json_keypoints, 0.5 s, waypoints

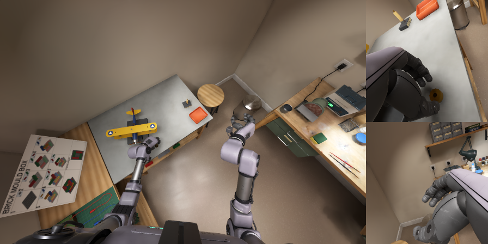R 485 -262 412, 83 7 -56, 22 -96 20, 46, tips 15 16 124, 23 77 126, 5 78 125, -14 78 122, -34 78 109. L 372 228 42, 0 0 -100, -86 50 0, 36, tips 15 -21 124, 23 -73 125, 5 -73 125, -12 -42 58, -28 -39 53. Base. Camera 216 5 984, 36 3 -93, 8 -100 0
{"right": {"points": [385.3, -270.7, 478.8, 477.4, -230.4, 405.4, 491.8, -293.7, 418.6], "thumb": [15.1, 16.2, 124.1], "index": [23.2, 77.2, 125.6], "middle": [5.0, 77.7, 125.1], "ring": [-13.5, 77.9, 121.8], "little": [-34.5, 77.7, 109.4]}, "left": {"points": [372.0, 228.7, 161.8, 347.5, 242.6, 41.8, 396.2, 214.3, 41.8], "thumb": [15.2, -21.5, 124.1], "index": [22.8, -73.0, 125.1], "middle": [5.0, -72.5, 125.3], "ring": [-11.6, -41.6, 58.1], "little": [-27.5, -39.4, 53.3]}, "base": [0.0, 0.0, 0.000]}

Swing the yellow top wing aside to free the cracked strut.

{"right": {"points": [384.2, -271.7, 479.7, 476.2, -230.9, 406.2, 490.8, -295.1, 419.6], "thumb": [15.4, 15.8, 124.1], "index": [23.6, 77.9, 125.8], "middle": [5.0, 78.4, 125.4], "ring": [-13.9, 77.9, 121.8], "little": [-34.1, 77.6, 109.5]}, "left": {"points": [372.2, 228.8, 291.8, 329.2, 252.5, 171.8, 414.5, 204.3, 171.7], "thumb": [15.2, 0.7, 124.2], "index": [24.9, -95.1, 125.1], "middle": [5.0, -94.2, 125.4], "ring": [-11.4, -39.9, 65.6], "little": [-27.2, -37.5, 59.4]}, "base": [-0.1, 0.0, 0.000]}
